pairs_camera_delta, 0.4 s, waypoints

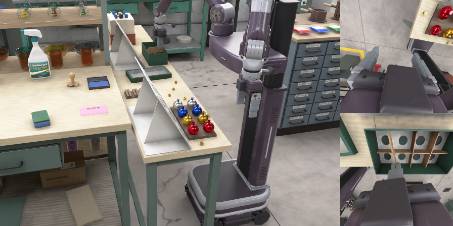R -64 -429 2264, -2 87 50, -45 -45 77, 1. L 284 -21 1304, -2 87 49, -27 -48 84, 94. Base. Camera 841, 2 -87 -49

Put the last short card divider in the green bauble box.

R: position x=-1 y=+29 z=+10 rotation rx=-0.1 ry=+9.6 rz=+5.6 grip=-1 | L: position x=+0 y=+1 z=-1 | base forward=+0 left=+0 turn_left=+0.0
